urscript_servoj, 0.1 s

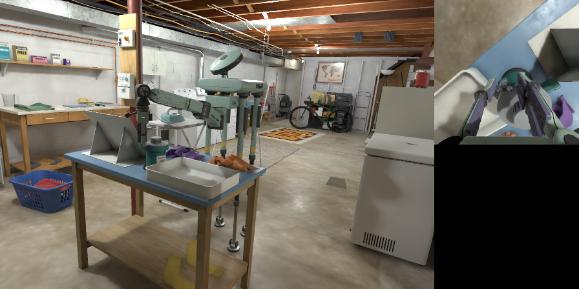R joints -24 108 85 51 79 104 10, 874 -34 168, 0 0 -100, -63 -78 0, 41. Torso joints 587. Base. Camera 1850 999 478, -83 -50 -22, -53 85 5
servoj([-0.4108, 1.8780, 1.4910, 0.8819, 1.3791, 1.8233, 0.1694])
rq_move(167)
set_torso([0.587])
set_base([0.000, 0.000, 0.0000])

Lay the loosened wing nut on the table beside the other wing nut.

servoj([-0.4444, 1.8673, 1.4644, 0.9212, 1.3929, 1.8299, 0.6847])
